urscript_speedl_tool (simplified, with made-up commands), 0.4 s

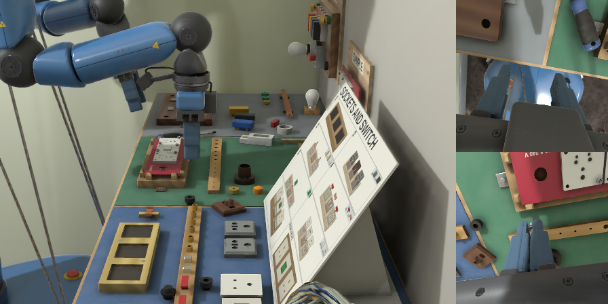R -65 443 1243, 0 100 -1, 1 1 100, 6. L -206 435 1558, 26 97 0, 0 0 -100, 54. Base. Camera 510, 0 34 94, 100 -1 0

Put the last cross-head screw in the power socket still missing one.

right: speedl(in_tool([0.146, 0.105, 0.001, 0.00, 0.00, 0.00]), a=5)
right: rq_move(255)
left: speedl(in_tool([0.000, 0.000, 0.000, 0.00, 0.00, 0.00]), a=5)
left: rq_move(109)
set_base([0.000, 0.000, 0.000])
